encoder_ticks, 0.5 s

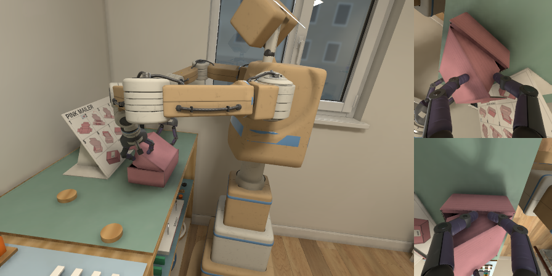R joints 94 16 -107 87 -60 8 -19, 419 -97 97, 1 24 -97, -100 -2 -1, 16, tips 0 -17 143, 0 16 144. L joints 90 31 -98 88 -54 12 12, 453 113 137, 7 -50 -86, 75 59 -29, 44, tips 0 27 144, 0 -34 145. Torso joints 557. Base. Camera 114 813 530, 11 -92 -37, -99 -15 8
3115,2234,828,3033,1360,2138,1829,16,0,-17,143,0,16,144,3068,2404,935,3047,1438,2188,2179,44,0,27,144,0,-34,145,557,0,0,2048

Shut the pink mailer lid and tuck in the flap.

3107,2229,824,3026,1364,2140,1824,26,0,-21,146,0,21,146,3077,2474,922,3196,1517,2016,2034,76,0,44,146,0,-49,147,557,0,0,2048
